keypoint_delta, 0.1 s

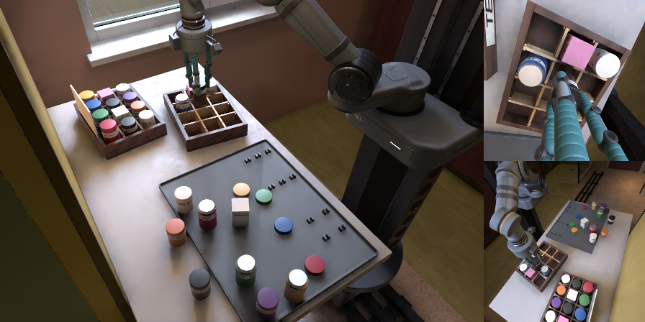R -123 665 977, 1 100 0, 1 0 100, 43. Camera 779, 1 72 70, 100 -2 0

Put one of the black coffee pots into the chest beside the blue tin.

R500500500500500505500500496
